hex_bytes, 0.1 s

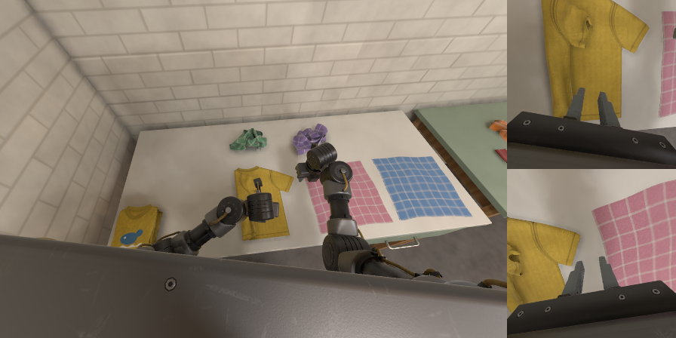R 223 711 408, -2 99 15, 99 0 10, 28. L 38 699 264, 9 94 32, 99 -5 -11, 26. Base. Head 6 57. Camera 1598, 0 84 54, 100 0 0

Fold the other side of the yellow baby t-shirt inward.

8687C88687F87CE7FFBDB7818AF84A8067E6851C45800800800800800
